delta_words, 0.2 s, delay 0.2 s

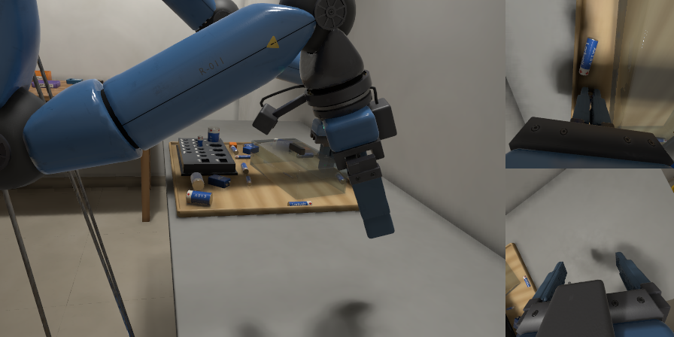R 152 183 446, 41 91 8, -7 12 -99, 94. L 210 319 992, -2 99 14, -98 1 -19, 9. Base. Camera 1121, 2 32 95, 100 -7 0

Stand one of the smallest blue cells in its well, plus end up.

R right 0 L left 5 up 43 away 11 tipnear 3 ccw 6 tipright 6 close 9 B500500500
